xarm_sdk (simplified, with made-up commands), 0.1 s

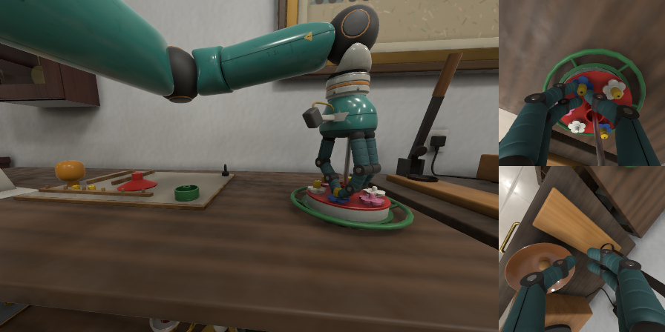R 694 -243 160, 25 31 -92, 37 85 39, 15, tips 0 -17 145, 12 16 147, -12 16 147. L 495 56 59, 2 -4 -100, 59 80 -2, 3, tips 0 11 145, 12 -13 146, -12 -6 144. Base. Head 31 10. Camera 172 48 144, 84 51 -17, 52 -85 0
right.set_servo_cartesian([693.6, -243.1, 159.5, 157.2, 5.9, 154.2])
right.set_gripper_position(104)
right.move_thumb(0.0, -16.9, 145.5)
right.move_index(11.5, 15.6, 147.1)
right.move_middle(-11.5, 15.7, 146.9)
left.set_servo_cartesian([494.5, 56.3, 58.6, -178.8, 2.2, 143.6])
left.set_gripper_position(23)
left.move_thumb(0.0, 11.1, 144.7)
left.move_index(11.5, -12.8, 146.4)
left.move_middle(-11.5, -6.0, 143.8)
base.move(0.0, 0.0, 0.0)
head.move(31.3, 9.9)

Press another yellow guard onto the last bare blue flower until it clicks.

right.set_servo_cartesian([693.9, -243.1, 159.6, 157.2, 5.9, 154.2])
right.set_gripper_position(103)
right.move_thumb(0.0, -16.7, 145.5)
right.move_index(11.5, 15.7, 147.1)
right.move_middle(-11.5, 15.8, 146.9)
left.set_servo_cartesian([493.5, 56.5, 54.4, -178.8, 2.0, 143.6])
left.set_gripper_position(0)
left.move_thumb(0.0, 0.3, 139.9)
left.move_index(11.5, -1.2, 142.4)
left.move_middle(-11.5, -3.1, 143.1)
base.move(0.1, 0.0, 0.0)
head.move(31.2, 9.9)
